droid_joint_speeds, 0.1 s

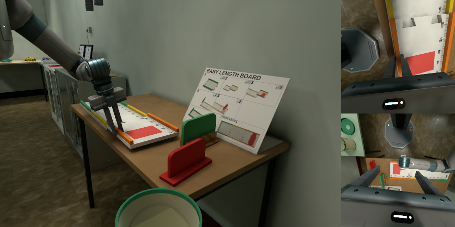R joints 111 10 -74 119 -62 96 -66, 360 35 495, 0 0 -100, 0 100 0, 128. L joints 44 28 -83 126 35 -101 5, 420 82 43, 22 2 -98, 97 9 22, 17. Torso joints 827. Base. Camera 204 -731 383, 47 83 -31, 87 -49 1

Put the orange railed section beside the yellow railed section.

[0.00, 0.00, 0.00, 0.00, 0.00, 0.00, 0.00, 0.00, -0.02, 0.00, -0.02, 0.00, -0.03, 0.01, 0.01, 1.00, 0.000, 0.000, 0.000, 0.00]
